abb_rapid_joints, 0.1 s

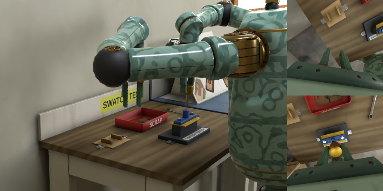R joints 108 21 -95 120 -113 102 -114, 355 -38 1023, 0 0 -100, 0 -100 0, 37. L joints 91 55 -76 125 135 -123 -108, 395 225 1023, 0 0 -100, -66 -75 0, 30. Torso joints 322. Base. Camera -387 1345 1387, 54 -81 -24, -83 -56 1
T_ROB_R: MoveAbsJ [108.5,21.3,-94.7,119.8,-113.2,101.5,-113.8], vmax, fine, tool0;
T_ROB_R: g_MoveTo 37.2;
T_ROB_L: MoveAbsJ [91.0,54.8,-75.9,125.2,134.6,-123.4,-108.1], vmax, fine, tool0;
T_ROB_L: g_MoveTo 30.2;
Set_torso [321.7];
Set_base [0.0,0.0,0.0];

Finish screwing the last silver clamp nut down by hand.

T_ROB_R: MoveAbsJ [108.1,19.1,-94.3,118.7,-113.3,101.2,-112.5], vmax, fine, tool0;
T_ROB_R: g_MoveTo 32.0;
T_ROB_L: MoveAbsJ [90.5,56.6,-75.4,124.8,134.3,-123.3,-109.1], vmax, fine, tool0;
Set_base [0.0,0.1,0.0];
